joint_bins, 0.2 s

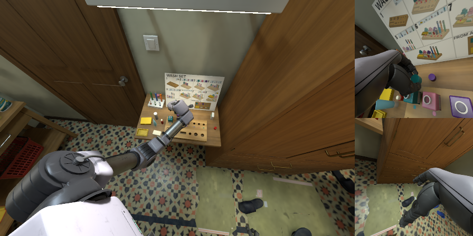R joints -41 21 129 6 -50 17, 270 -330 83, 0 0 -100, 100 0 0, 96, tips 15 -12 123, 26 105 124, 5 106 125, -16 106 122, -40 102 103. L joints 20 5 76 -30 -82 69, 544 403 114, 1 0 -100, -35 -94 0, 21, tips 15 -27 124, 22 -63 125, 5 -63 125, -12 -43 56, -28 -40 50. Torso joints 539. Base. Head 45 60. Camera 207 47 856, 35 36 -87, 71 -70 0

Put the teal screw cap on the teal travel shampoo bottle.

128 128 128 128 128 128 255 128 128 128 128 128 128 128 128 128 128 128 128 128 128 128 128 126 134 120 93 166 15 128 128 128 128 128 128 128 128 128 128 128 128 128 128 128 128 128 128 128 128 128
